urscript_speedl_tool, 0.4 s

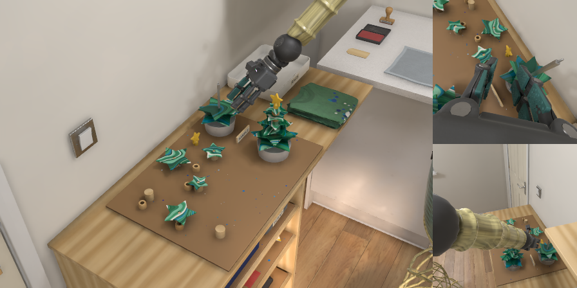R 38 981 1356, -67 73 -16, -24 0 97, 37. Camera 1151, -2 65 76, 100 3 0

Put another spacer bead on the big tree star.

speedl(in_tool([0.117, -0.184, 0.067, 0.30, 0.01, -0.34]), a=5)
rq_move(171)
